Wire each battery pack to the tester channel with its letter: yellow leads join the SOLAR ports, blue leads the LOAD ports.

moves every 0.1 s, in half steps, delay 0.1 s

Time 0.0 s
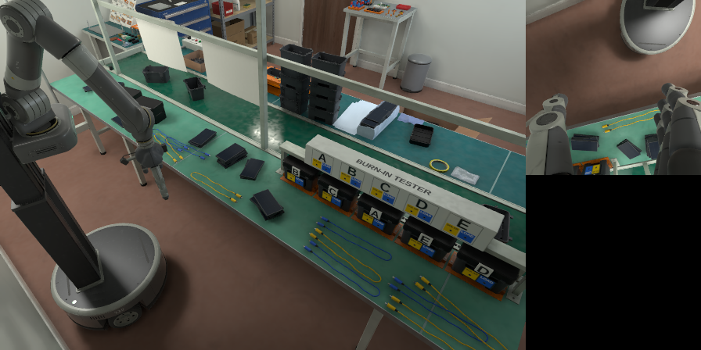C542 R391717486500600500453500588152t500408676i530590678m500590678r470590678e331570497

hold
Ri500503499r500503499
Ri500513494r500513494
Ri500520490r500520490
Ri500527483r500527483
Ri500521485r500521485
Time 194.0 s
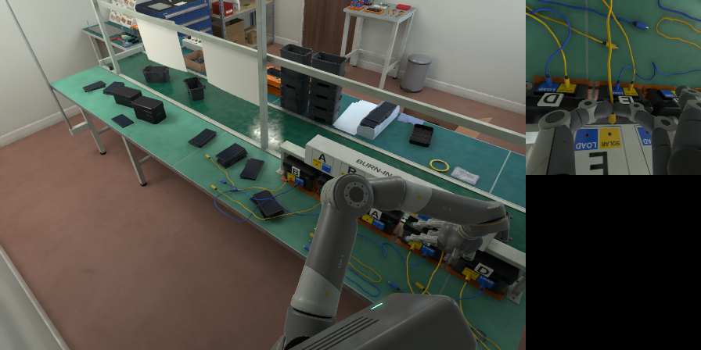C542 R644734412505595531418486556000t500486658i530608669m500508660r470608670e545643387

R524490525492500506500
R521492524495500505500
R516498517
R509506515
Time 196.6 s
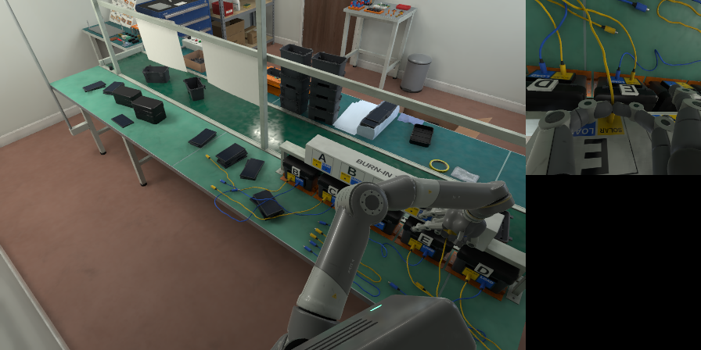C542 R651733422501597525419486557000t500486658i530600674m500508660r470600674e554650387

Rt500499498i500515491m500502498r500517490
R499498498t500494500i500516490m500510500r500523484
Rt500493500i500516489m500511501r500519486
Ri500512491
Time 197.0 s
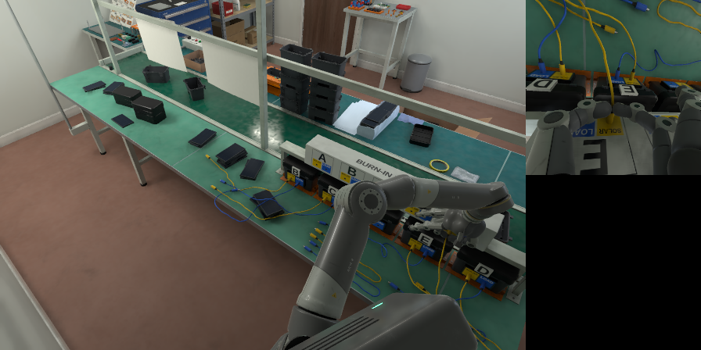C542 R651733422501597525419486557003t500484658i530611667m500510659r470614666e554649387

Rt500497500i500509493
Rm500501500
hold
hold
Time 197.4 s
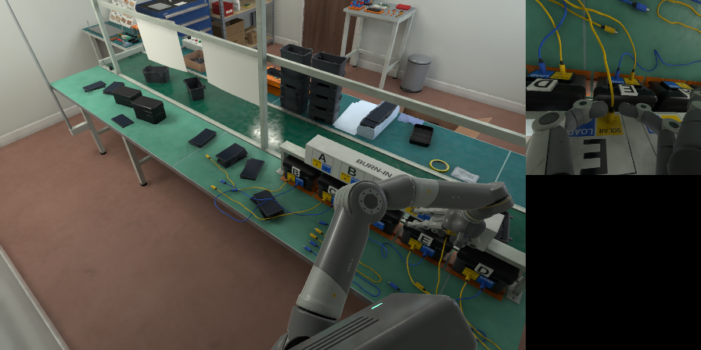C542 R650733422501597525419486557017t500479658i530625657m500519660r470624657e554649387

hold
R487494486
R474488472
R464476457500498500500
R457470445t500501500
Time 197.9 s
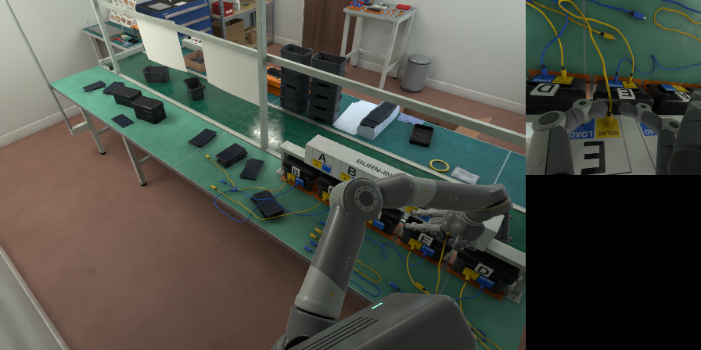C542 R647731418501597526419486556017t500479658i530625657m500519660r470624657e551647387

R450484425498492499500e456462493
R448504408496482499500e462472494
R450522400496478499500e472480495
R454534399496476499500
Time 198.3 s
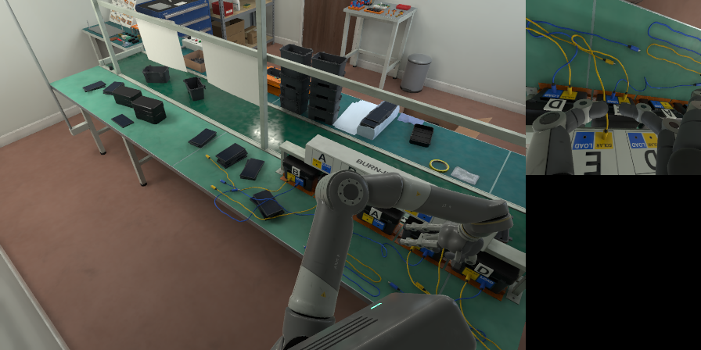C542 R636729400500597525413488549016t500479658i530625657m500519660r470624657e541638385

R465544400494472498500
R478554405492466498500
R510566422493456496500
R540576444493450494500
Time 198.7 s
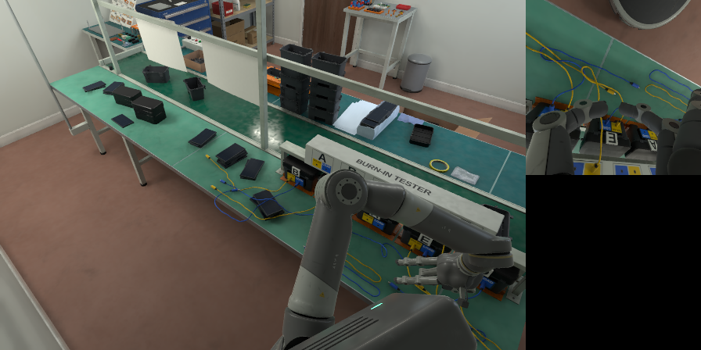C542 R629740379497598521404491526016t500480658i530625657m500519660r470624657e540637385

R555570473495456495500
R555552496497466495500
R538530504499480496500
R522516504499490496500
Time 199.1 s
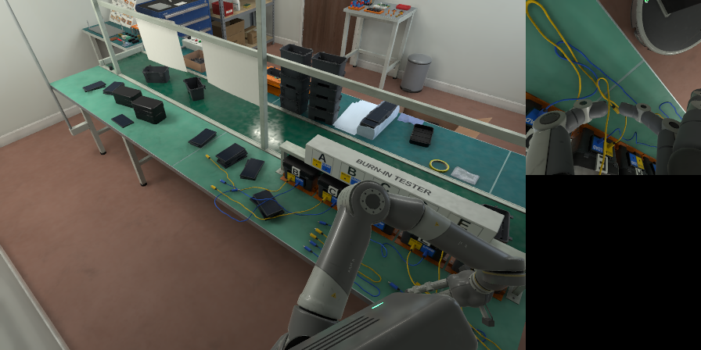C542 R641754374494598517400495496016t500480658i530625657m500519660r470624657e555648386

R510506503
hold
hold
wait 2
R498520506t500496500m500504500e502516509
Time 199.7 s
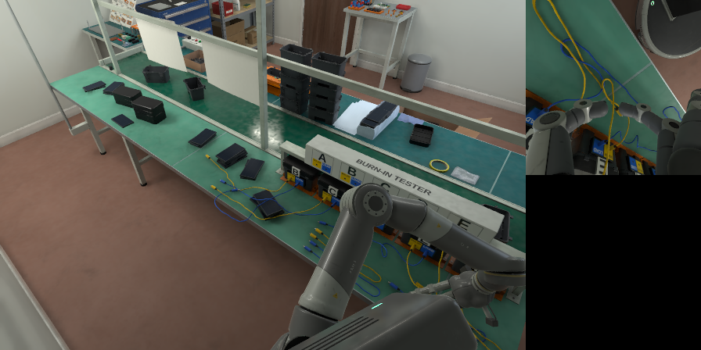C542 R643755374495598517400496493016t500480658i530625657m500519660r470624657e557650386

R497542510499500502500e507530514
R495558517
R495564519501502502500
R496550524
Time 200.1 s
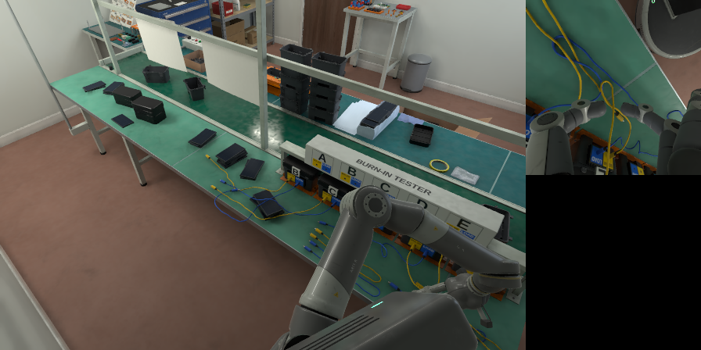C542 R642763376494598517400495494023t500476658i530625657m500522660r470624657e558656389

R497530528500502500500
R496516532
R497510534
R499508535
